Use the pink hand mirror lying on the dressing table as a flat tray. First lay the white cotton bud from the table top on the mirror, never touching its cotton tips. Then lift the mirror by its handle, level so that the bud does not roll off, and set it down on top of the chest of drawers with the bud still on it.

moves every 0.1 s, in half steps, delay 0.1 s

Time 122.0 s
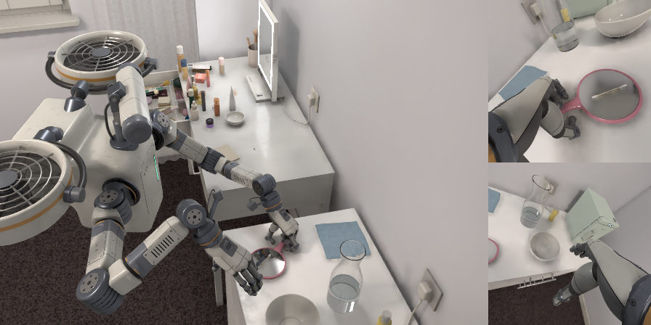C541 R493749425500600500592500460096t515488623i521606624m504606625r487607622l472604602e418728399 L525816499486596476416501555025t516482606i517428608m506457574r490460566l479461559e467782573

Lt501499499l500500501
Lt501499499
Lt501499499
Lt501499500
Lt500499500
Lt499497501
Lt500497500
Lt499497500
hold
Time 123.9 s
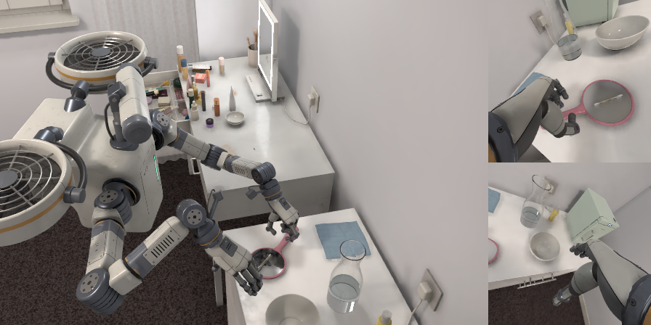C541 R493749425500600500592500460096t515488623i521606624m504606625r487607622l472604602e418728399 L524799500486596476416502555020t517477607i517428608m506457574r490460566l479461560e471778575

L489438521
L492454516
L492470510
L496486505
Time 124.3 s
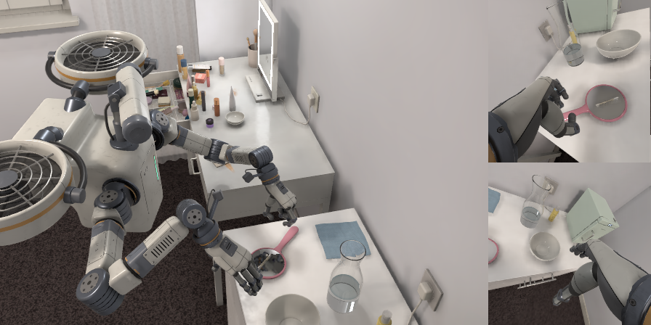C541 R493749425500600500592500460096t515488623i521606624m504606625r487607622l472604602e418728399 L522789504486596476416502555020t517477607i517428608m506457574r490460566l479461560e473775577

hold
hold
hold
hold
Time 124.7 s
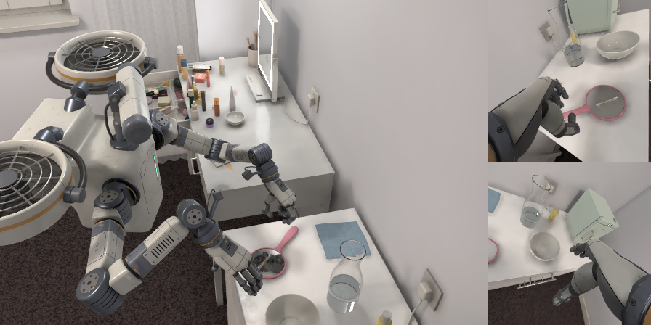C541 R493749425500600500592500460096t515488623i521606624m504606625r487607622l472604602e418728399 L522788504486596476416501555020t517477607i517428608m506457574r490460566l479461560e473775577

hold
hold
hold
hold
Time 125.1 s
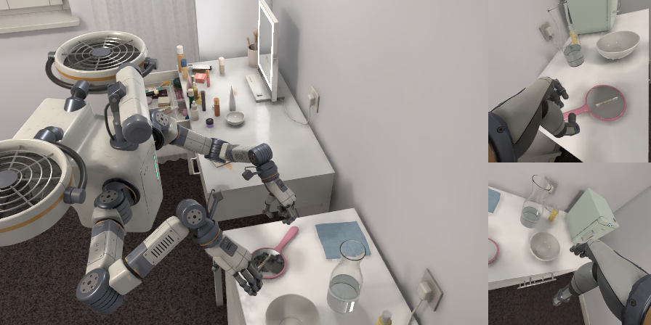C541 R493749425500600500592500460096t515488623i521606624m504606625r487607622l472604602e418728399 L522788504486596476416501555020t517477607i517428608m506457574r490460566l479461560e473775577

done
